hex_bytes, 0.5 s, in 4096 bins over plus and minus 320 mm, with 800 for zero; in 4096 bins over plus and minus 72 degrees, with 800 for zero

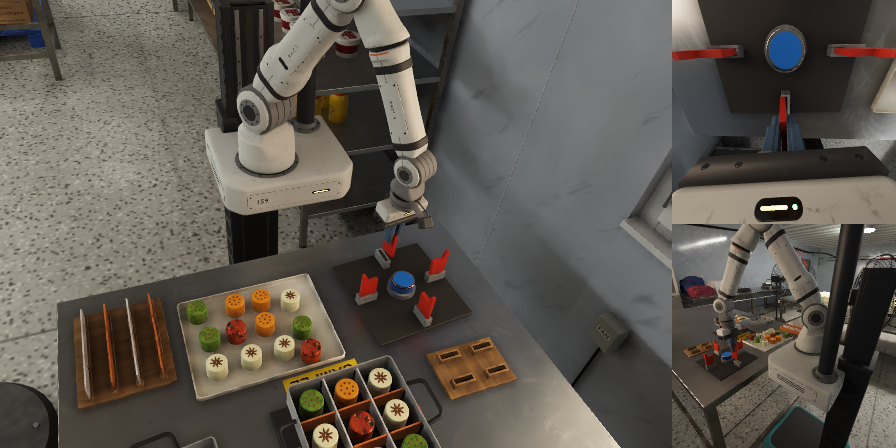R 201 828 892, -6 99 11, -87 0 -49, 8. Base. Camera 933, 5 67 74, 100 -8 0

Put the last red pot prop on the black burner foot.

7CD80783F8087FF861FFF800800800
